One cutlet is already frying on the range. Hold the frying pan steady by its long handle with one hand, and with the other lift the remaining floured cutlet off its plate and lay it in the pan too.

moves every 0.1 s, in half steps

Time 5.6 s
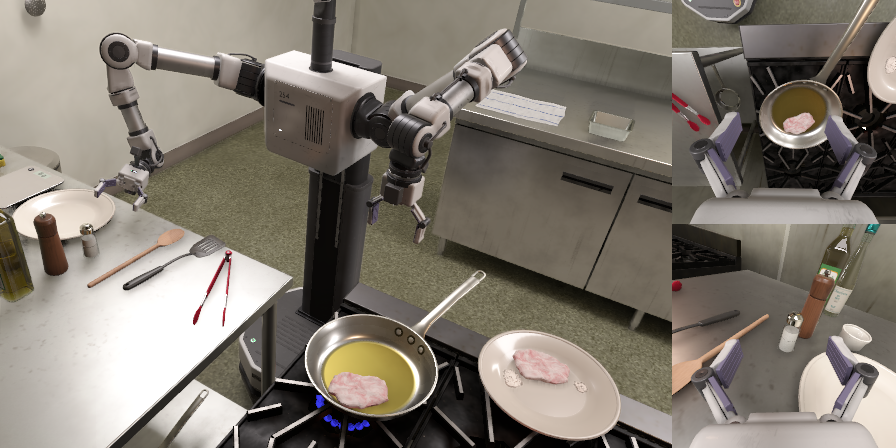C533 R366697563485512402404474512096e358615631 L544653483500600500584500445096e594574539

R501498502 L501498502
R501496502 L501500502
R501492502e500494496 Le495494494
R500486504e502488495 Le497490490
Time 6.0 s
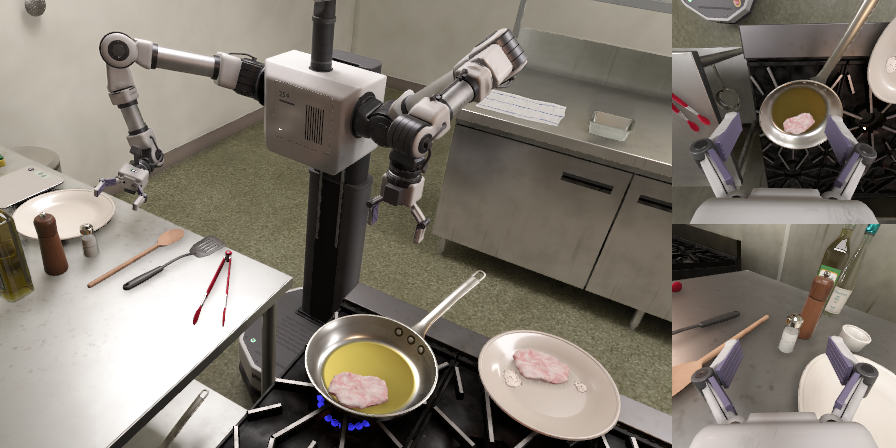C533 R366696563485512402404474512096e358615631 L544653483500600501584500445096e594574539

R502478504e502480495 Le498486487
R501472502e502476495 L502500504e498484486
R501468502e502470495 Le499482485
R501464502e502466495 Le498478483
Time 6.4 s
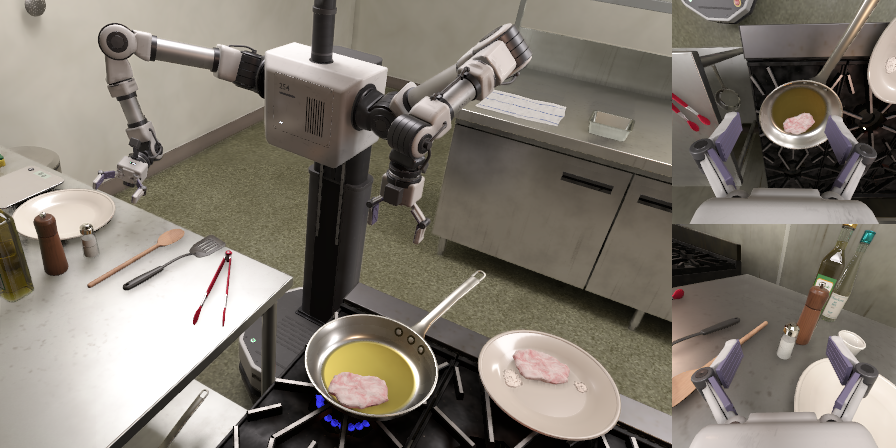C533 R366690563485512402404474512096e358609631 L544653483500600501584500445096e594570536

R501460502e502462495 Le498476481
R499458503e502460495 Le497474479
R499458503e502460495 Le497474479
R501460502e501462493 Le495474480
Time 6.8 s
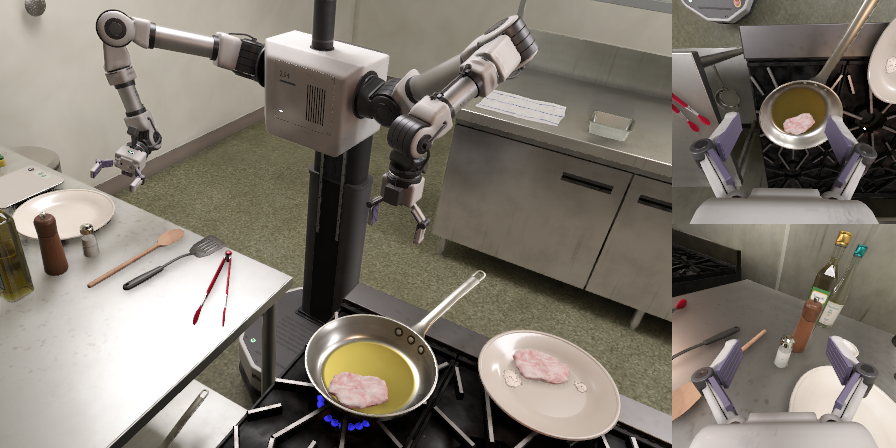C533 R366681563485512402404474512096e358600631 L544653483500600501584500445096e595566533

R501460502e502462495 Le493474481
R502462504e502464495 Le494476483
R500466504e502468495 Le493478486
R499470503e502474495 Le491480486
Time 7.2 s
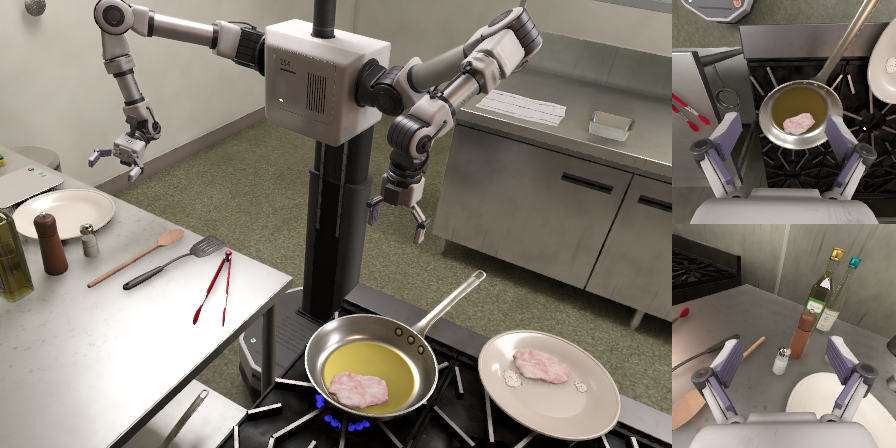C533 R366674563485512402404474512096e358592631 L544653483500600501584500445096e595561529

R501478502e502480495 L500496504e491484491
R501484502e502486495 Le492488493
R499490503e502492495 L501496502
Re500498496
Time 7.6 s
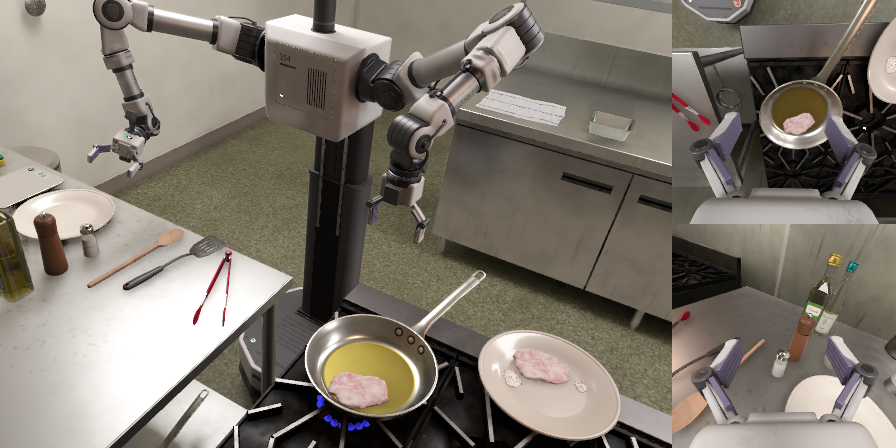C533 R366671563485512402404474512096e358589631 L544653483500600501584500445096e595559528

hold
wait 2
R502498504
L507506501500502500500
L519522493500506500500
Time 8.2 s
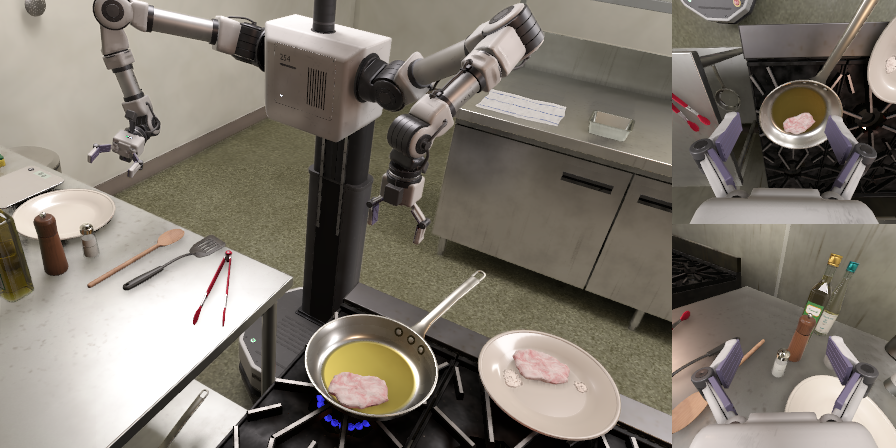C533 R366671563485512402404474512096e358589631 L544653483500600501583500445096e595559528

R501498502 L532540484502512499500
L543556479502516499500
L552566475502518499500
L559576471500522500500
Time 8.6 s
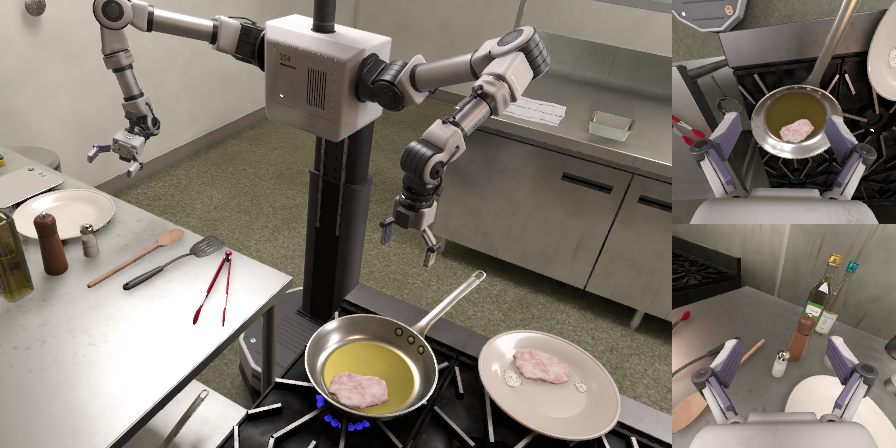C533 R366671563485512402404474512096e358589631 L552665478500600502577501436096e601571524

L557574470498522501500
L550566476498518501500
L540552481496514500500
L531538485496512500500
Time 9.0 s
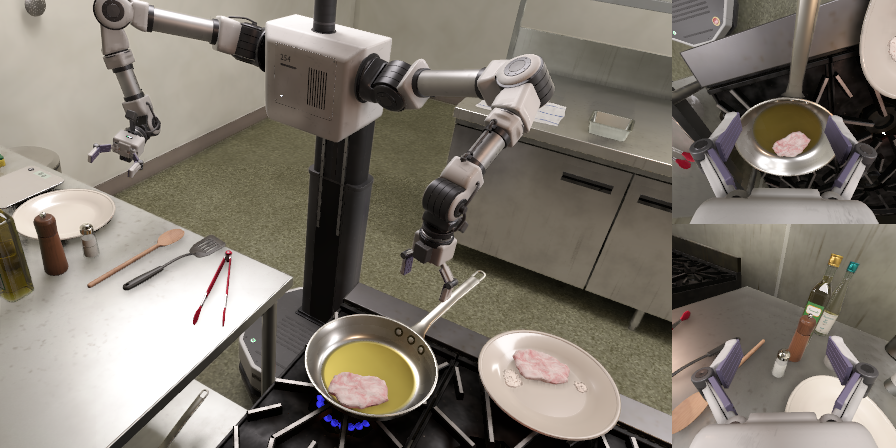C533 R366671563485512402404474512096e358589631 L563680471499600502567502426096e605582522

L521522492
L508508498497502499500
hold
hold
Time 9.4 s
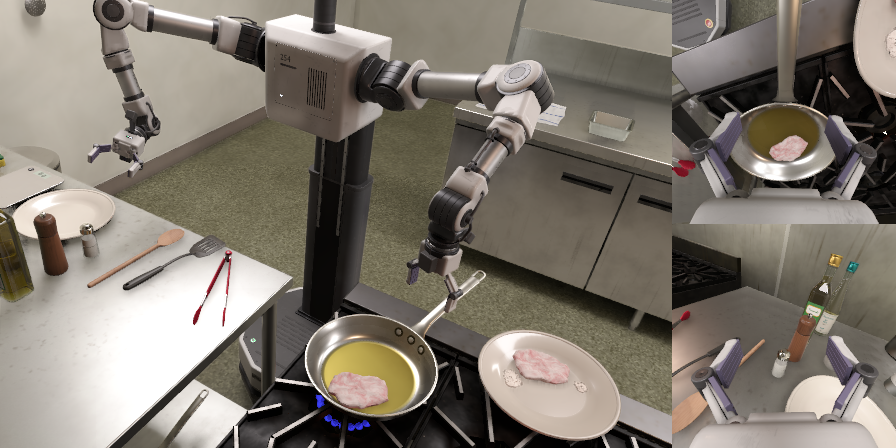C533 R366671563485512402404474512096e358589631 L566683470499600501565501424096e606584521

hold
hold
hold
L501494506
L502494508
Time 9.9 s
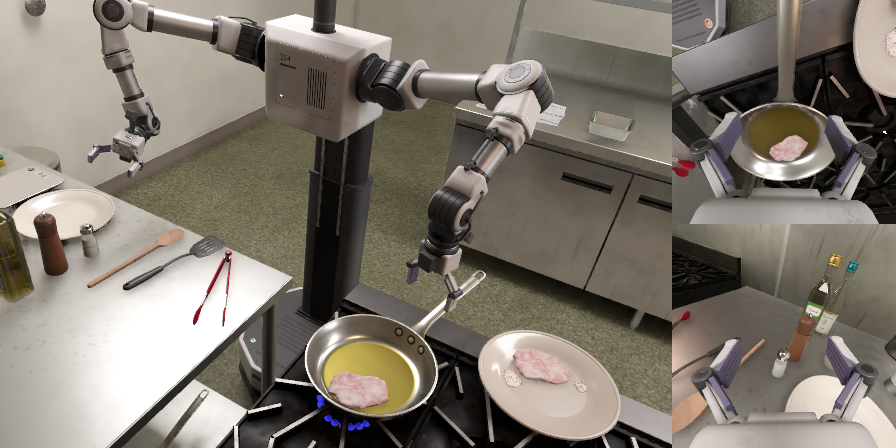C533 R366671563485512402404474512096e358589631 L566683470500600500565501424096e606584522

L501496506
hold
hold
L513512514503500496488
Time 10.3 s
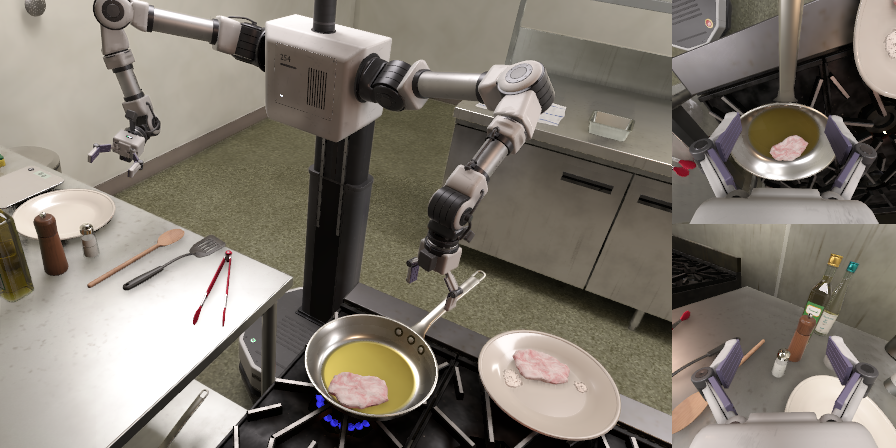C533 R366671563485512402404474512096e358589631 L566683470499600500565501424096e606584522

L526528525505500493472
L533542531509500491500
L534550530508500489487
L525550524505500493500
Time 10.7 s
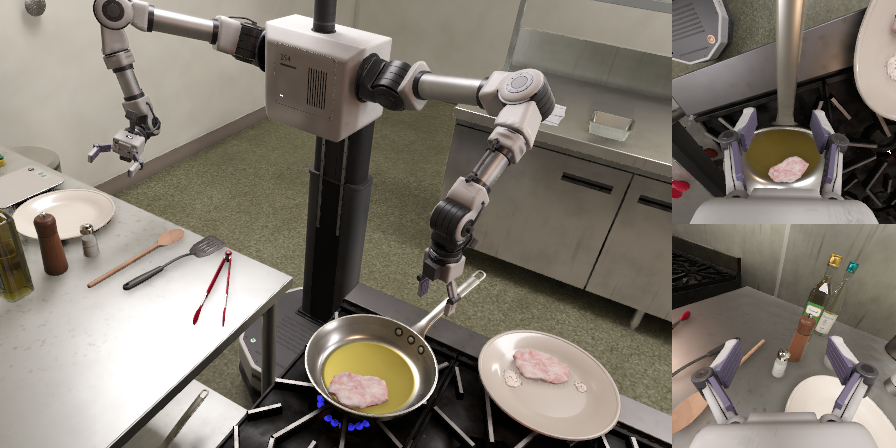C533 R366671563485512402404474512096e358589631 L572692475506600506565501424060e607589521

L514546515503500496500
L507538510501500497497
L503528507
L500512504
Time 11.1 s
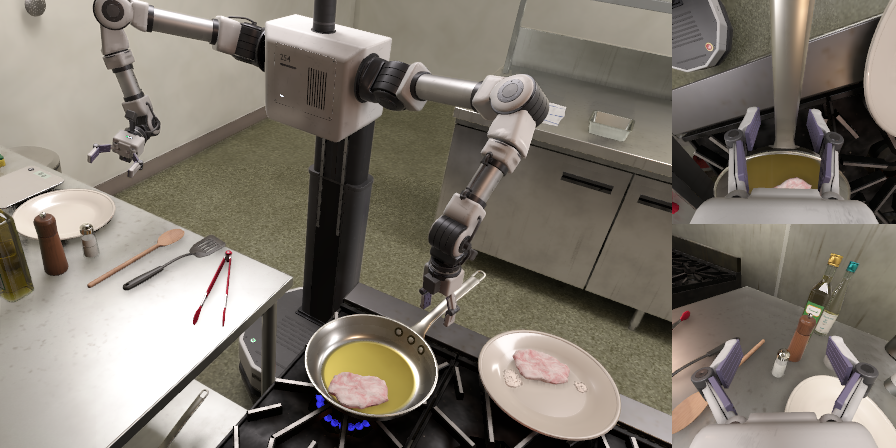C533 R366671563485512402404474512096e358589631 L574701477508599507565501424057e603590517

hold
L502496504
L502498504498500501460
L500498504498500501460
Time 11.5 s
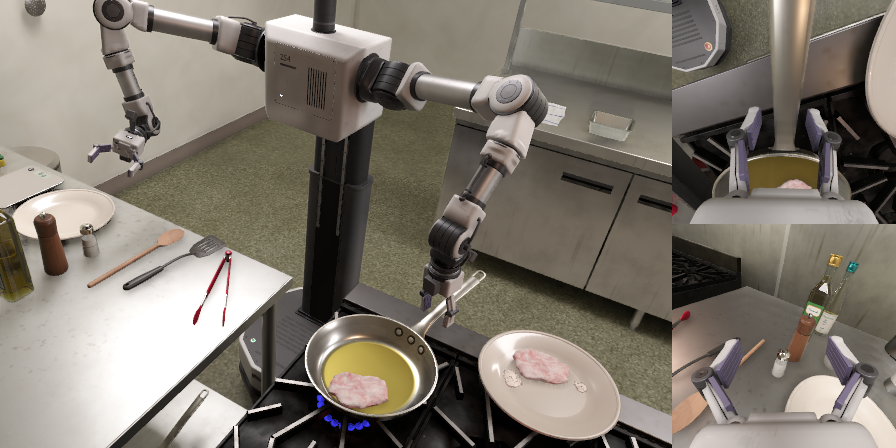C533 R366671563485512402404474512096e358589631 L574702477507599507565500424046e603591517

L500496504500500500460
L500496504500500500476
hold
hold
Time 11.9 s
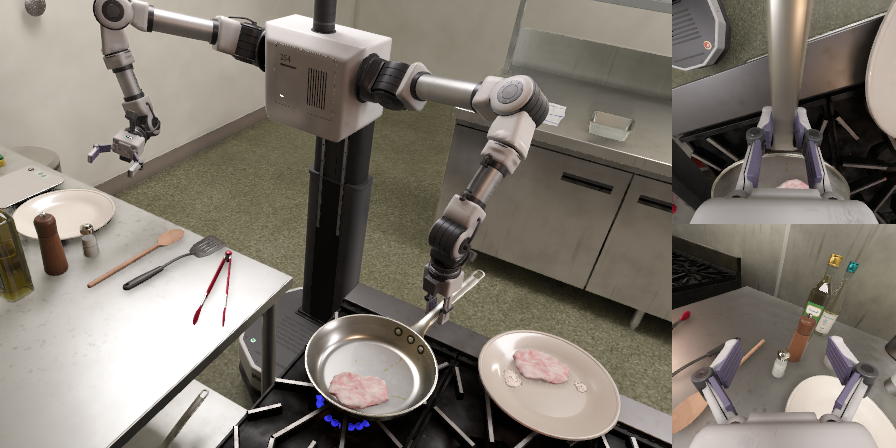C533 R366671563485512402404474512096e358589631 L574702477507600507565500424024e603591517

hold
hold
hold
hold
